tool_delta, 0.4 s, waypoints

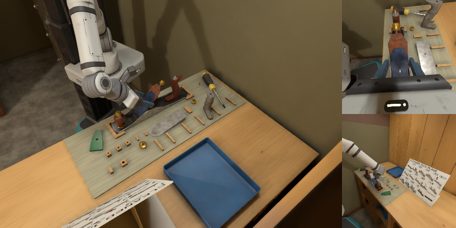R -92 613 607, 57 71 42, 60 0 -80, 57. Camera 1510, 1 75 66, 100 -1 0

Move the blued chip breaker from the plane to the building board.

R500500500500500500493
